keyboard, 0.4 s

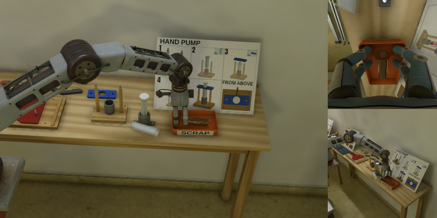R 109 1177 1232, 8 100 0, -1 0 100, 49, tips 18 -32 147, 18 32 147, -18 32 147, -18 -33 146. Base. Camera 1228, 3 68 73, 100 -4 0

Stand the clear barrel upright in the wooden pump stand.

> a3 r74 s2
